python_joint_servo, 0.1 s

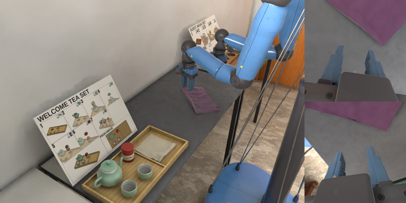R joints -14 -7 112 2 -103 -59, 382 -134 127, 1 3 -100, 96 -28 0, 40. L joints -17 5 98 4 -103 -88, 444 87 126, -2 -7 -100, -96 28 0, 40. Torso joints 806. Base. Camera -131 1283 863, 47 -70 -54, -83 -56 1
right.servo_j([-0.243, -0.125, 1.952, 0.029, -1.806, -1.033])
right.gripper.move(0.040)
left.servo_j([-0.301, 0.086, 1.715, 0.070, -1.799, -1.542])
left.gripper.move(0.040)
torso.move(0.806)
base.move(0.000, 0.000, 0.000)

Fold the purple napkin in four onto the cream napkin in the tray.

right.servo_j([-0.295, -0.153, 1.974, 0.035, -1.789, -0.833])
left.servo_j([-0.307, 0.138, 1.645, 0.095, -1.789, -1.680])
